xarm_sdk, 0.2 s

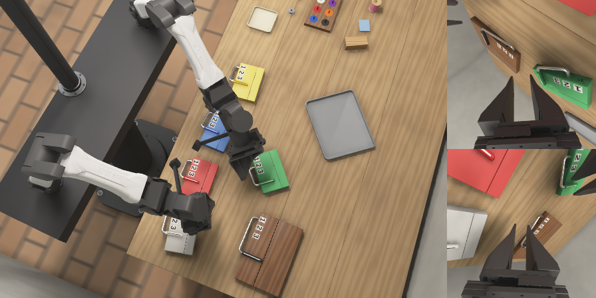R 508 -173 88, 50 18 -85, 67 53 51, 18. L 558 -56 80, 67 -47 -58, -14 69 -71, 27. Camera 698 -394 1372, -16 28 -95, 91 42 -3
right.set_servo_cartesian([508.4, -172.5, 87.8, 148.9, 8.4, 123.2])
right.set_gripper_position(200)
left.set_servo_cartesian([557.9, -55.9, 79.8, -129.3, 23.1, -142.7])
left.set_gripper_position(308)

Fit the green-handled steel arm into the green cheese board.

right.set_servo_cartesian([537.5, -124.8, 80.5, 149.1, 9.6, 127.3])
left.set_servo_cartesian([570.6, 2.3, 87.6, -123.4, 17.1, -134.0])
